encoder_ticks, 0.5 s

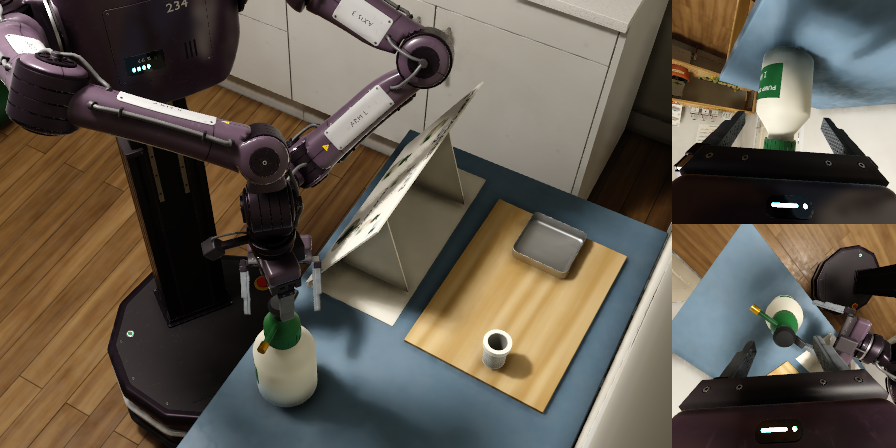R joints 114 -1 -120 74 -67 31 78, 529 27 295, 0 0 -100, -100 5 0, 82. L joints 66 40 -131 114 44 -51 69, 460 57 136, 79 -31 -52, 35 94 -3, 110. Torso joints 886. Base. Camera 1304 -225 1487, -56 26 -79, 42 91 -1
3340,2033,684,2892,1287,2396,2937,82,2797,2503,557,3346,2548,1472,2831,110,886,0,0,2048

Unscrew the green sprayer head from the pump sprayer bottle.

3337,2019,682,2877,1288,2402,2932,82,2629,2411,566,3194,2857,1559,2626,110,886,0,0,2048
